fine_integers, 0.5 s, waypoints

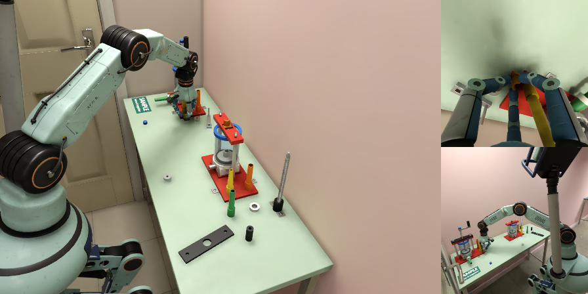R 468 438 26, 0 9 -100, 0 100 9, 19, tips 0 -15 145, 17 7 146, -17 8 146. Base. Camera 158 -691 741, 31 73 -60, 93 -36 3
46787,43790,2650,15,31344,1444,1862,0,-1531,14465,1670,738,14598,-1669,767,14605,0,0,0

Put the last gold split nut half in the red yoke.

47489,37496,8352,8593,29961,1330,368,0,-1528,14416,1030,614,14368,-1023,634,14366,15,0,0
